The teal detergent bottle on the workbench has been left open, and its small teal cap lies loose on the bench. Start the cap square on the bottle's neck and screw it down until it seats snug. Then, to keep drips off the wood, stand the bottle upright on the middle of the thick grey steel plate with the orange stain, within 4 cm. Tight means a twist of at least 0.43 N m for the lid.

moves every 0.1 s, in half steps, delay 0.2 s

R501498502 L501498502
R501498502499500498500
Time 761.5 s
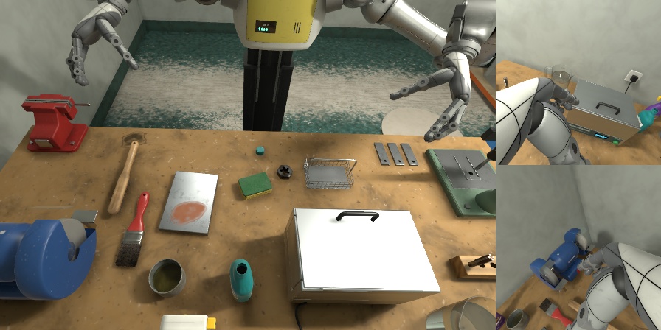C554 R424595384532565432406512467104t509490633i525612635m507613635r489613631e378586489 L599601358429567480460484590104t509510633i525388635m506387635r489387631e675614441

R506500499498500492500
R514502496497500483500
R524504490494500471500e500514496
R535506484491500457500e503520494
R543502479490502443500e500530493
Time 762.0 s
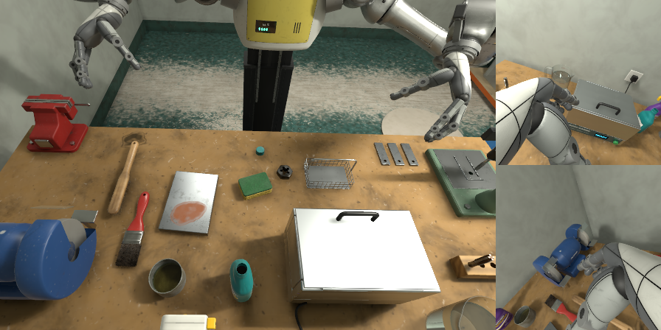C554 R427595382538561431408520467104t509490633i525612635m507613635r489613631e378588488 L599601358429567480460484590104t509510633i525388635m506387635r489387631e675614441

R551498477490504432500e502540487
R556494474492504419500e505542485
R561488469493506405500e508550482
R561480466496508391500e510560478
R558472464502508381500e513564471
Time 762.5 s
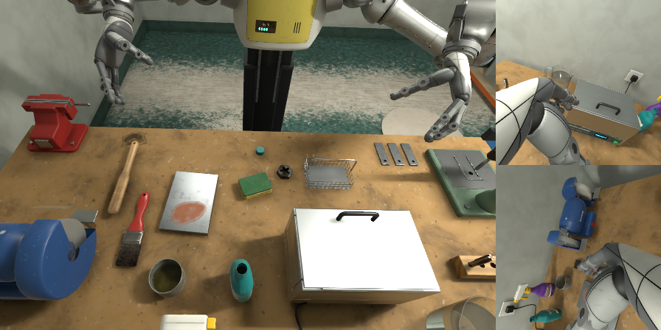C554 R441594375562522425434567466104t509490633i525612635m507613635r489613631e379596486 L599601358429567480460484590104t509510633i525388635m506387635r489387631e675614441

R549464462509508369500e519566466
R542460457517508360500e522568459
R532460451525506353500e526570454
R521466446531502347500e532572448
R510476438538500343500e540572442
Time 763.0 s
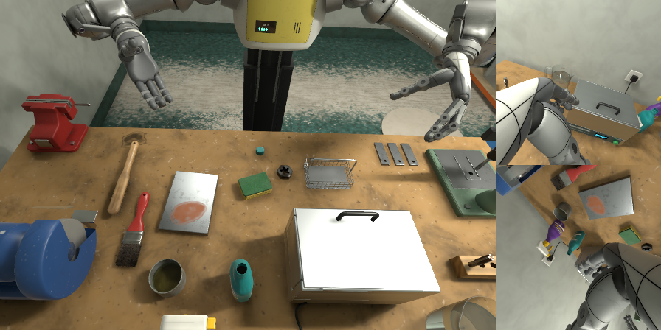C554 R454582361534457416549584477104t509490633i525612635m506613635r489613631e384615475 L599601358429567480460484590104t509510633i525388635m506387635r489387631e675614441

R503490431543496340500e545572439
R502504425545492339500
R505522418547488340500
R513540416549486343500e564562428
R521560413550488348500e564550428
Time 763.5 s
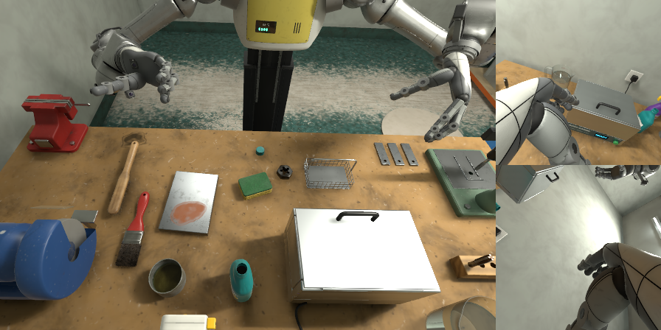C554 R453581343487480403597475492104t509490633i525612635m506613635r489613631e392628462 L599601358429567480460484590104t509510633i525388635m506387635r489387631e676614441

R530574417547492354500e567542428
R541584420544496363500e570538429
R551592428542502371500e568528430
R559600438542508382500e567520433
R564602451539512393500e566516438
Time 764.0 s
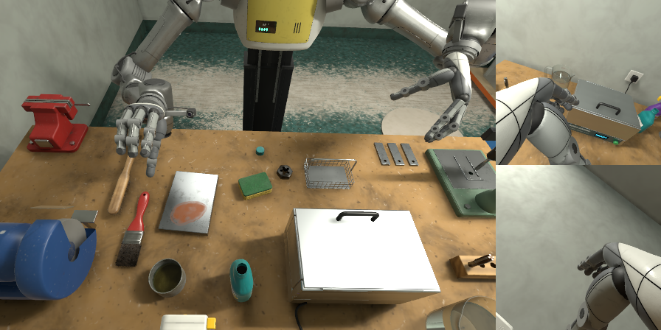C554 R461602320508534406500406466104t509490633i525612635m506613635r489613631e409641444 L599601358429567480460484590104t509510633i525388635m506387635r489387631e676614441

R567600463538516406500e563510442
R566596475534520420500e561504446
R561588485531522431500e558502452
R554580494528524444500e552500458
R549568501523522456500e545496462 L498498504
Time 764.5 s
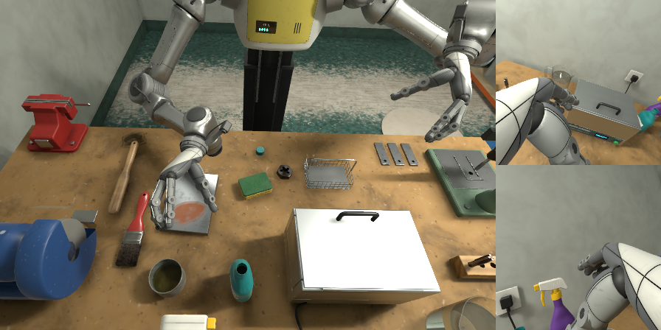C554 R479629309533544417426457448104t509490633i525612635m506613635r489613631e425645429 L599601358429567480460484590104t509510633i525388635m506387635r489387631e676614441

R541556506519520466500e539494468 L498498504
R530542508515518475500e533496474
R523530507512514481500e527496479
R515522505509510488500e519496484
R508510505e511496491
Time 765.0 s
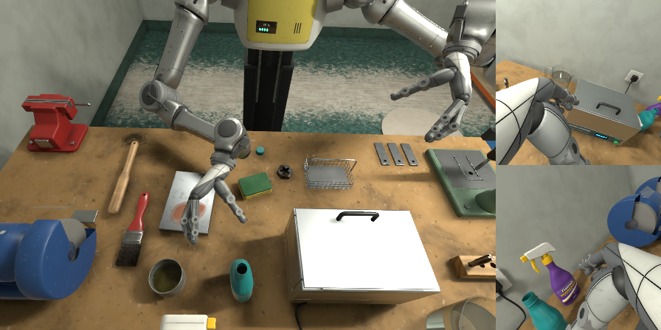C554 R491646309533546418408497461104t509490633i525612635m506613635r489613631e437645420 L599601358429567480460484590104t509510633i525388635m506387635r489387631e676614441

hold
R497498502500500500500
hold
hold
hold
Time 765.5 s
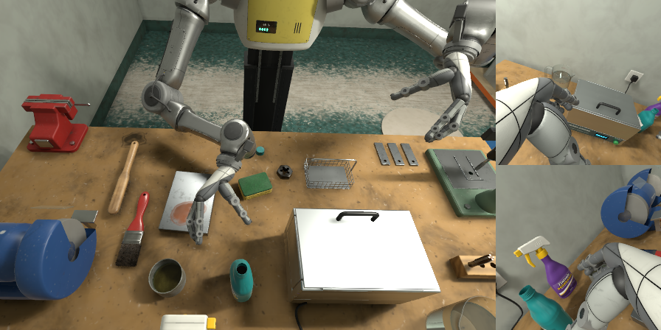C554 R492648309533547418407500463104t509490633i525612635m506613635r489613631e439645419 L599601358429567480460484590104t509510633i525388635m506387635r489387631e676614442

hold
R498496504
R496496505
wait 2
R499498503501500497500t500501500i500499500m500499500r500499500 L482498506503502505500t500499500i500501500m500501500r500501500
R499498503501502497500t501504501i500496501m500496500r500496500 L461498509508502514500t501496501i500504501m500504500r500504500
Rt501506500i500494500m500495500r500495500 L431496513517504525500t501493500i500507500m500508500r500508500
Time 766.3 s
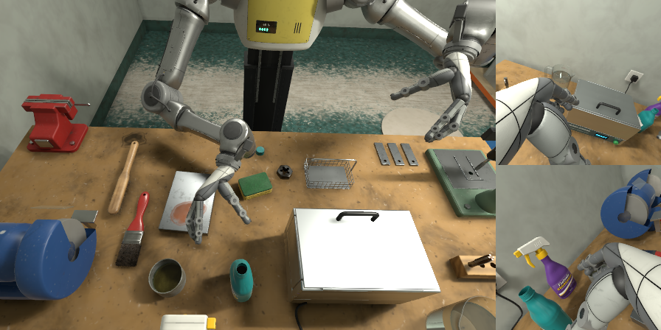C554 R492648309533547418407500463104t509490633i525612635m506613635r489613631e438645419 L599601358428567481460484590104t509510633i525388635m506387635r489387631e675614441

R497498502498498501500t501506500i500495500m500495500r500495500 L405496516523506535500t501491500i500509500m500510500r500510500
R497498502499498503500t500502500i500498500m500499500r500495500 L390496523531506540500t502490500i500510500m500510500r500510500e443542438
Rt500510501i500495501m500495500r500497500 L391496527535506540500t501496500i500504500m500505500r500505500e436542438
Rt500501500i500499500m500498500r500499500 L394494530538506538500t500498500m500501500r500503500e436536442
Rt500503500i500499500m500499500 L401494533541506534500t500492500i500504500m500502500e436532447
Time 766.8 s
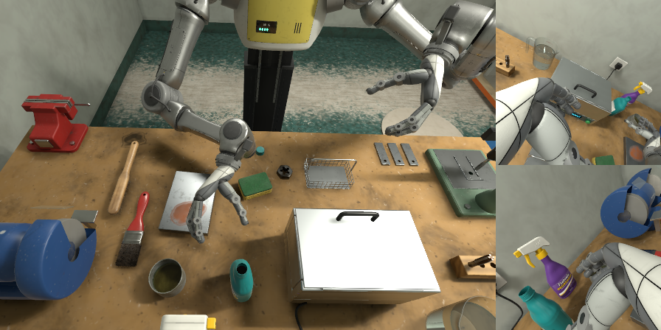C554 R492648309533547418407500463093t510497634i525605636m506607635r489606631e438645419 L576600363412546496472455585081t511498634i525401636m506400635r489400631e663623428

Rt499496499i500502499m500499500 L405494535543504530500t500498500i500501500e436528450
Rm500499500 L408494538547502528500t500496500i500502500e434526455
L413496537548502523500t500503500i500499500e435524460
Rt500499500 L417498537549502520500
L423500538551500516500
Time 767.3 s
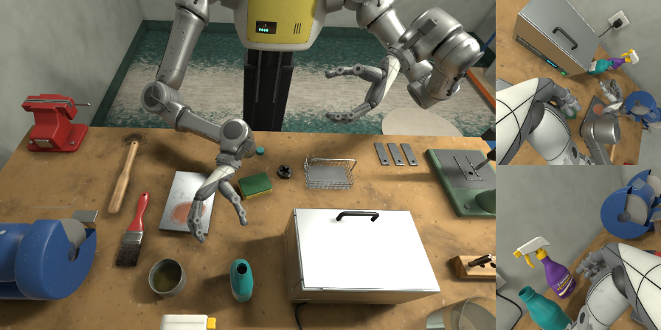C554 R492647309532547418407500463089t510499634i525604635m506604635r489605631e438645419 L552598371402519511491423563075t511493634i525403636m506402635r489401631e650629417

L428500540552498513500
L433502540552498509500
L437506539554498505500
L442508536554496501500
L445510537552494497500e446514483
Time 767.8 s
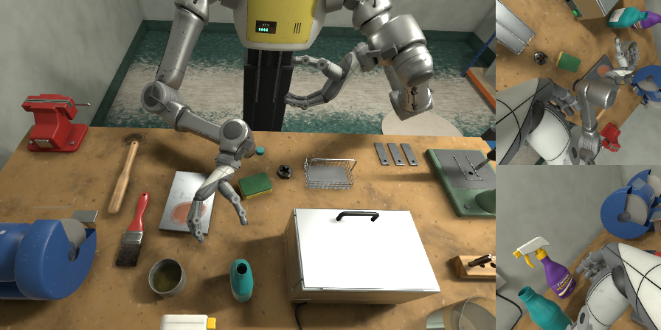C554 R492648309533547418407500463090t510498634i525605635m506604635r489605631e438645419 L532598382401499514504402519077t511496634i525402636m506402635r489401631e634634409

L450512537553492495500
L451516536553492492500
L456518535551492488500
L461520532550490487500
R501498502 L464522530549488485500
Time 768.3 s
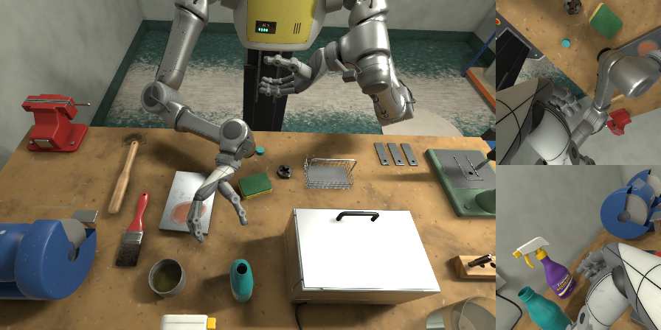C554 R492648309533547418407500463090t510498634i525605635m506604635r489605631e438645419 L516602392400498505500407465077t511496634i525402636m506402635r489401631e618637405

L469524530547486482500
L472528528546486480500e468508498
L474530527547484477500e468510500
L477532525546484475500
L481532523543482475500
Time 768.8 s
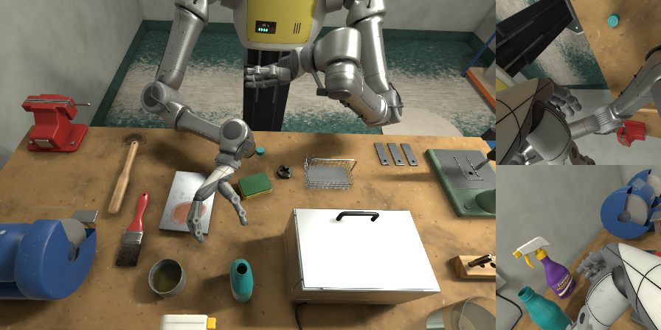C554 R492648309533547418407500463090t510498634i525605635m506604635r489605631e438645419 L507609398401512496494429430077t511496634i525402636m506402635r489401631e612639404

L486534520542480473500
L489536520541480471500
L492538518538478470500
L495536515537476469500
L499536510535476468500
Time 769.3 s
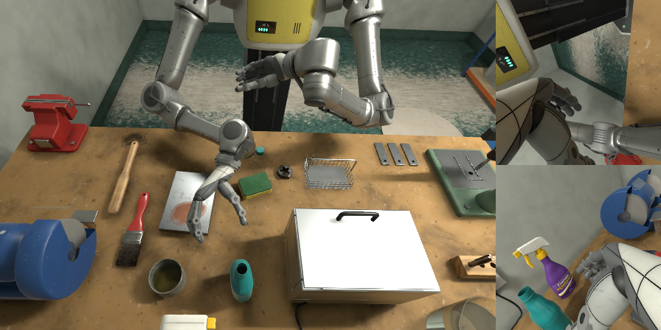C554 R492648309533547418407500463090t510498634i525605635m506604635r489605631e438645419 L502619403409540489496465407077t511496634i525402636m506402635r489401631e606640404

L501538509535474468500
L504538507533472469500e498506504
L509540504530470468500e499504503
L513538502529470467500e504500500
L513538499528468465500e506496499
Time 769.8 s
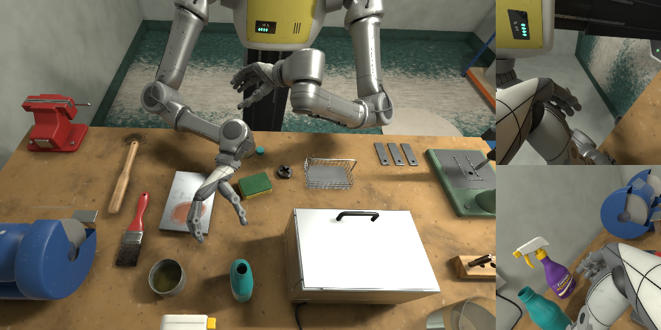C554 R491648309533547418407500463090t510498634i525605635m506604635r489605631e438645419 L503631405428568487514496401077t511496634i525402636m506402635r489401631e605640404

L516538495526466466500
L519536493525466467500
L522534490523464468500
L526532485518462468500
L529532483517462469500
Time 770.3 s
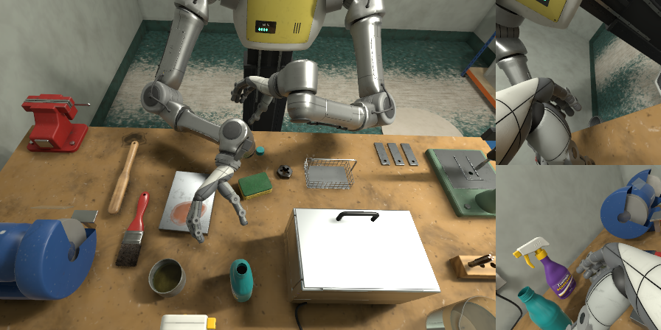C554 R491648309533547418407500463090t510498634i525605635m506604635r489605631e438645419 L507643404458590490545511411077t511496634i525402636m506402635r489401631e607640404

L528530481517460469500
L529526478515460470500
L529522478512464472500
L525518483508472479500
L516510491506482487500
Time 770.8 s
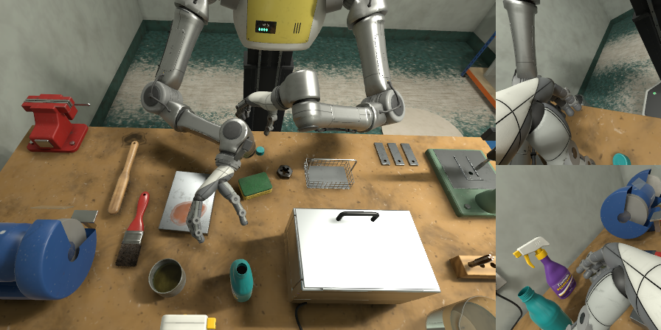C554 R492648309533547418407500463090t510498634i525605635m506604635r489605631e438645419 L517653398491600497579505438077t511496634i525402636m506402635r489401631e613636402

L508504498
L503500501499498498500
hold
hold
hold
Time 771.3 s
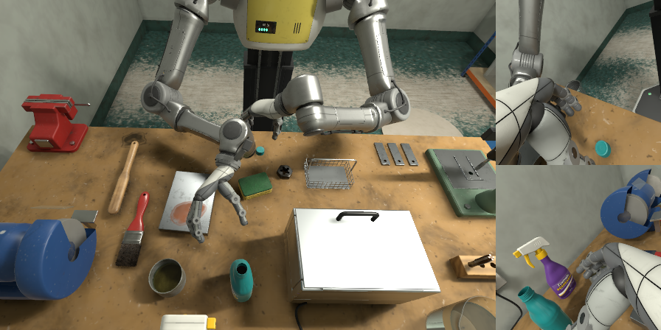C554 R492648309533547418407500463090t510498634i525605635m506604635r489605631e438645419 L520655396500600500585500448077t511496634i525402636m506402635r489401631e615635402

hold
L502498503
R504498502 L502496503
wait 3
R508504493500502500500t501504500i500495500m500496500r500496500 L501510502t501497500i500503500m500503500r500504500
R517514481500506500500t501506500i500494500m500495500r500495500 L500524500t501495500i500504500m500505500r500505500
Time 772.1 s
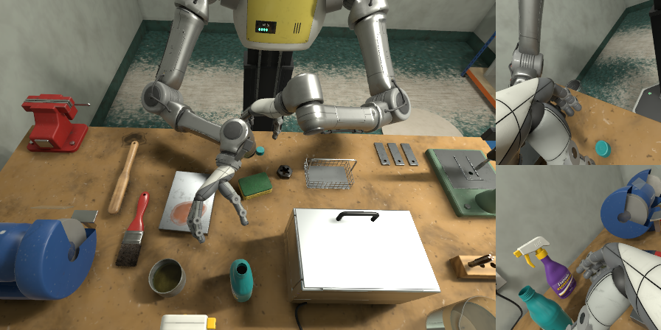C554 R492648309533547418407500463090t510498634i525605635m506604635r489605631e439645419 L520655396500600500585500448077t511496634i525402636m506402635r489401631e615635402

R529528462500510500500i500494500m500495500r500495500e566510478 L501548497t501495500i500504500m500505500r500505500e499528519
R538538445500512500500t501506500i500494500m500495500r500495500e590512475 L501566495t501495500i500504500m500505500r500505500
R536538442500510500500t501506500i500494500m500495500r500495500e583500472 L502566496t501496500i500504500m500505500r500505500
R526534445t501506500i500494500m500495500r500495500e563486470 L502556499t501496500i500505500m500505500r500505500
R519528449t501505500i500494500m500495500r500495500e550480471 L499548503t501495500i500505500m500505500r500505500
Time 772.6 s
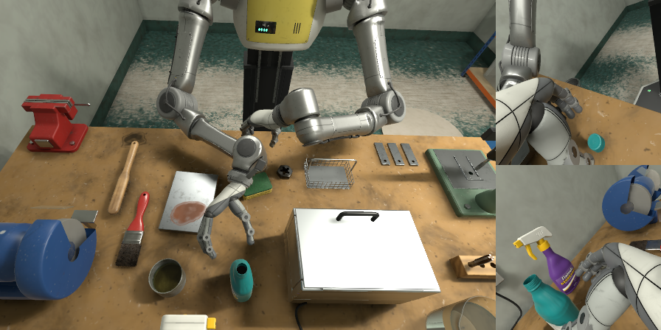C554 R498655299527547416405500470074t511506634i525596635m506597635r489598631e451647415 L520667395500600500585500448065t512489634i525408636m506409635r489408631e615640406

R515526454t501505500i500494500m500495500r500495500 L498540504i500505500m500505500r500505500
R510518466t501505500i500495500m500495500r500495500 L499530503t501496500i500505500m500505500r500505500
R506510478t501504500i500495500m500495500r500495500 L501516502t501496500i500505500m500505500r500505500
R502504492t501504500i500495500m500495500r500495500e521498497 L501506502i500505500m500505500r500505500
Rt501504500i500495500m500495500r500495500 Lt501496500i500505500m500505500r500505500
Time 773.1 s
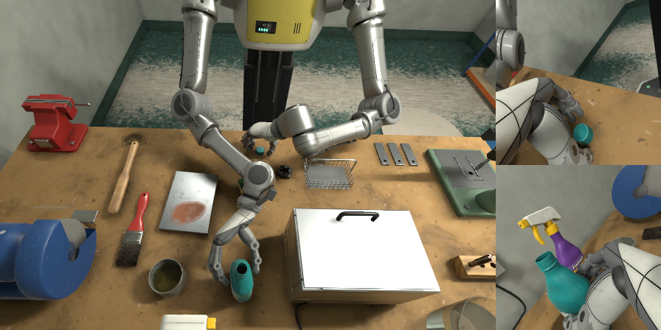C554 R502662287526547416404500471057t513514634i525586635m506589635r489590631e464643408 L520678395500600500585500448050t513483634i525416636m506417635r489417631e615645410

Rt501504500i500496500m500495500r500495500 L499498503i500505500m500505500r500505500
Ri500501500m500495500r500495500 Lt501496500i500505500m500505500r500505500
Rt501504500m500495500r500495500 Li500506500m500505500r500505500
Rt500506500i500496500m500498500r500494500 Lt501496501i500506500m500505500r500505500
Rt502524495i499485498m500494498 Li500506500m500505500r500505500
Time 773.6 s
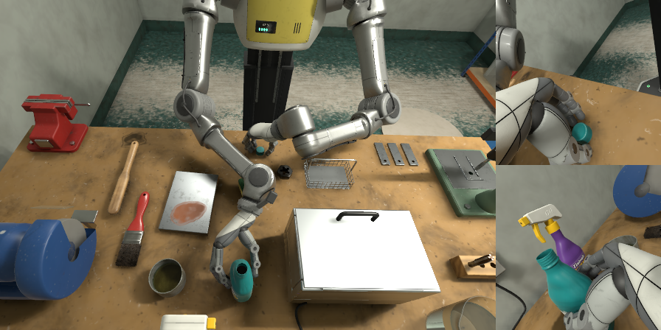C554 R502663286526547416404500471048t513518634i525583635m506582636r489582631e466643408 L520679395500600500585500448037t514478634i525424636m506426635r489425631e615645410

Rt504540488i498477495m500488496 Lt501496500i500506500m500505500r500505500
Rt505544484i498476494m500487496r500493498 Lt501494500i500506500m500505500r500505500
Rt505545483i498473492m500484495r500492498 Lt500498500i500506500m500501500r500505500
Rt505544483 Lt500498499i500502499m500501499r500505500
R501498502499502498500t504543483 L501498502500502500500t502481495i499509497m500506498r500505500
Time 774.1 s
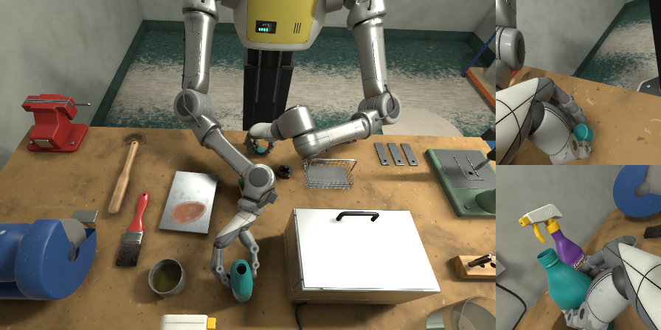C554 R502663286526547416404500471041t514523634i524580635m506581635r489578631e466643408 L520679395500600500585500448025t515474635i525433636m506432636r489433631e615645410

Rt504544483 Lt504464487i498517493m500511496
R501498502500500500500t504544483 L498498501500500500500t506454479i497525489m500514494
R498492501t504544483 L498500501500498500500t505457480m500515493
R498482501t504544483 Lt505457480i491525489m499518492r500502500
R500464507498498501500t504544482 Lt505460481i486524489m499518492
